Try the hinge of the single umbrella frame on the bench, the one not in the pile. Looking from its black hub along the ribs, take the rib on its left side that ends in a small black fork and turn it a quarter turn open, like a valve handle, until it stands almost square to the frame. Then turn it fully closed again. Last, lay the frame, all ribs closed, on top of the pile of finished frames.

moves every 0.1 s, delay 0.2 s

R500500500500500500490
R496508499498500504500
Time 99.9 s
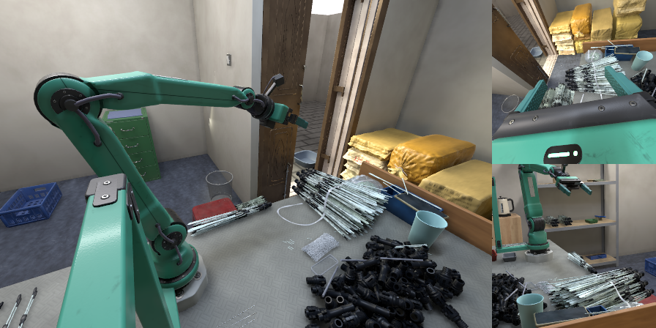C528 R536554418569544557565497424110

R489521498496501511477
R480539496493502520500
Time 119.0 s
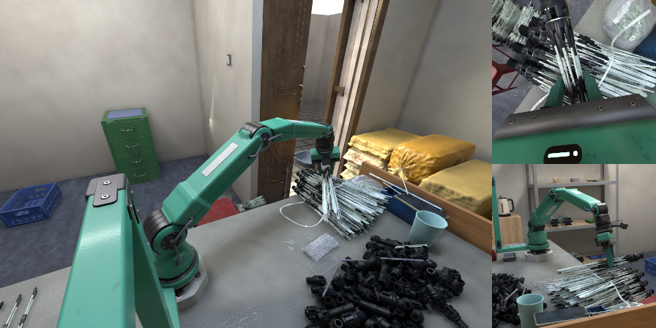C528 R589623451527594521595477479036

R501500501493478496500
R501500500493478495500
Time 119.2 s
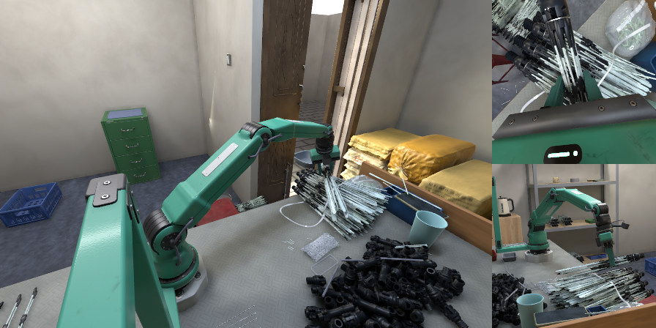C528 R589623452527594521596474492036

R500500499494478495500
R500500499494478495500
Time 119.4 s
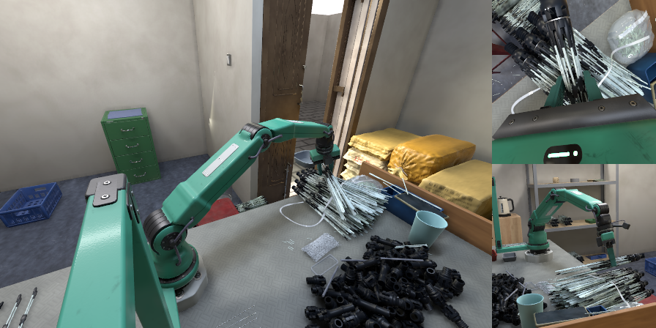C528 R589623452527594520596472505036

R500499499494478495500
R500500500494478495500
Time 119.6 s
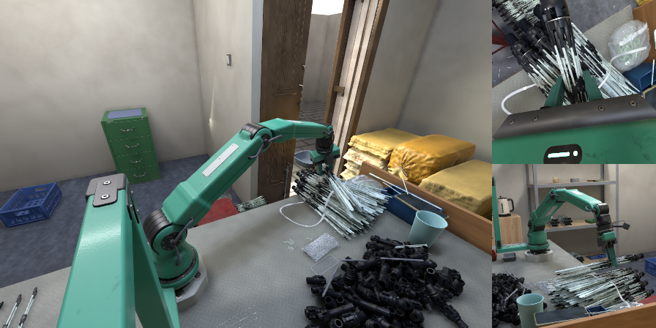C528 R589623452527594521593469518036

R500500500494479495500
R500501500494481496500
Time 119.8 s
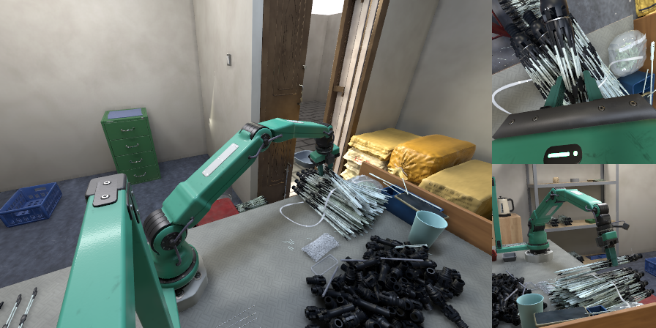C528 R589623452527594521590468531036

R500503500495484497500
R500508500497489498500
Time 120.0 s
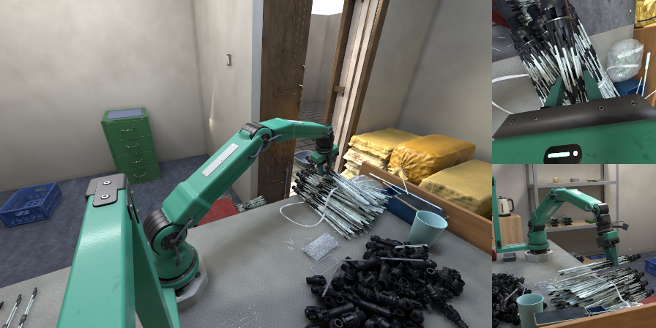C528 R589623452527594521584466542036

R500513500
R500513500
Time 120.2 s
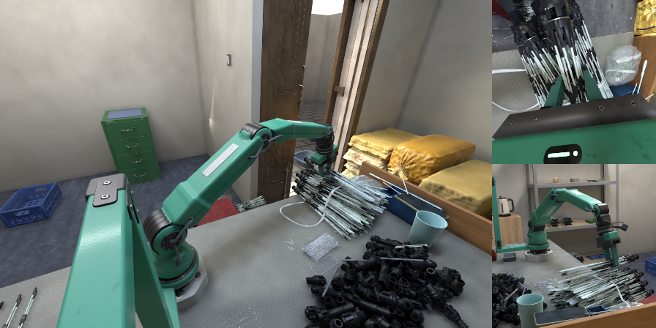C528 R589624452527594520580466550036

R500511500500500500510
R500506500500500500508
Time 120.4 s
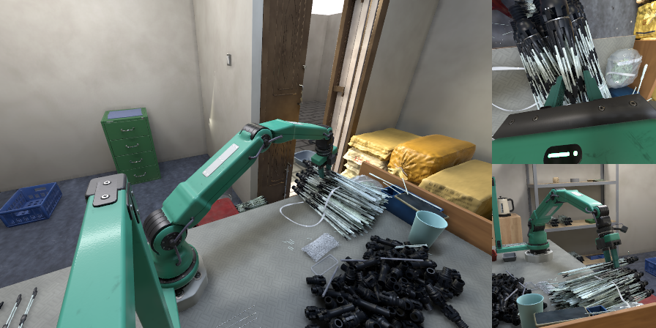C528 R589626452527594520578466553036

hold
hold
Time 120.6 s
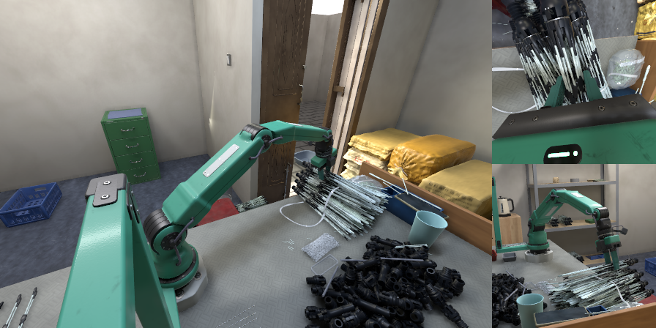C528 R589628452527594520578466553043

R501500500500500500503
R503499501
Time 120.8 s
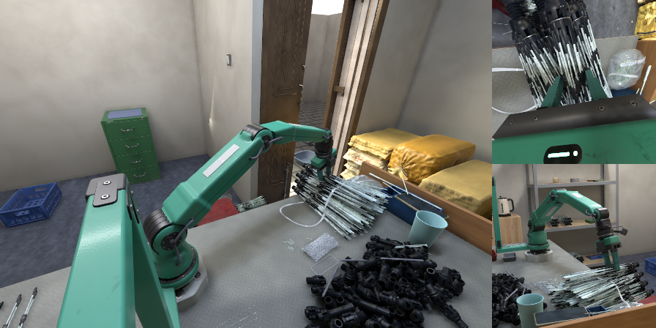C528 R589628452527594520578466553044

R505498502
R507498504
